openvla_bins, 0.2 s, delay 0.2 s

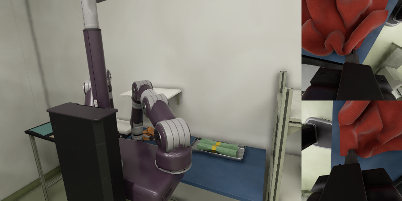R -69 338 1199, 6 96 28, 12 -28 95, 0. L -236 326 1284, 6 96 27, -41 27 -87, 2. Base. Camera 1480, -6 -96 -27

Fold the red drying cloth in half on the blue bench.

134 129 123 129 142 132 12 128 128 128 128 128 128 5 128 128 128
